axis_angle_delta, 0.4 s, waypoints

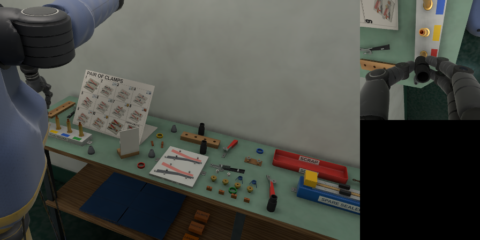R 688 -21 130, 17 -8 -98, -84 51 -18, 19, tips 0 -21 176, 15 21 178, -15 22 178. Base. Camera -735 -443 863, 85 -16 -49, -16 -99 6

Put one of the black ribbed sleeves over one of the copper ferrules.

position: 0.2 -0.1 -0.8; rotation: 0.43 -0.90 0.09 0.1; gripper: 0.5; thumb: 0.0 1.4 -0.5; index: 0.0 -1.1 -0.3; middle: 0.0 -1.0 -0.3
